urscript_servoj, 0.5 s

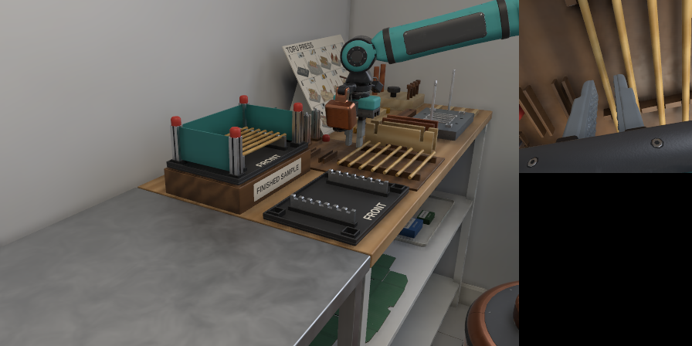R joints -28 0 106 0 74 -74, 577 271 55, -1 0 -100, -98 -19 0, 19. Base. Camera -117 1295 439, 67 -65 -36, -70 -71 -1
servoj([-0.4821, -0.0082, 1.8518, 0.0054, 1.2985, -1.2856])
rq_move(212)
set_base([0.000, 0.000, 0.0000])

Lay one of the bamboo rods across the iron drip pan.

servoj([-0.4844, -0.0040, 1.8738, -0.0076, 1.2674, -1.2920])
